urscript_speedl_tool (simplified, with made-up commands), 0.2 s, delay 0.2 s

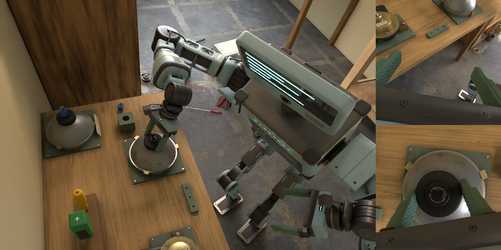R -50 853 600, -37 88 -28, -61 0 79, 66. L 329 746 316, -72 60 35, 47 5 88, 110. Base. Camera 1807, 7 78 62, 100 -9 0

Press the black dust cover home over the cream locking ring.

right: speedl(in_tool([0.000, 0.000, 0.000, 0.00, 0.00, 0.00]), a=5)
right: rq_move(126)
left: speedl(in_tool([0.000, 0.000, 0.000, 0.00, 0.00, 0.00]), a=5)
left: rq_move(0)
set_base([0.000, 0.000, 0.00])
